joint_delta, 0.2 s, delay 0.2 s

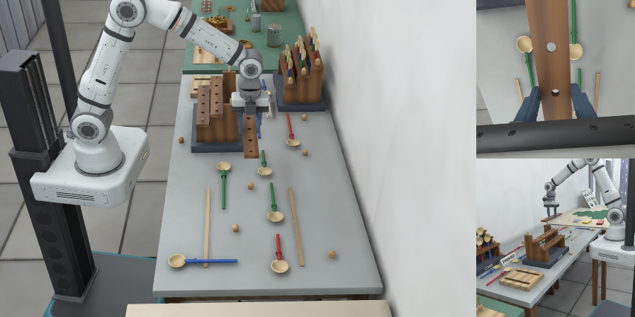R joints -9 18 106 0 56 89, 543 79 1056, 0 0 -100, 98 19 0, 44. Torso joints 517. Base. Camera 722 -1274 1969, -12 79 -60, 99 16 0

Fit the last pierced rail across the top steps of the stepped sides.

R392469476504556606490 B500500500
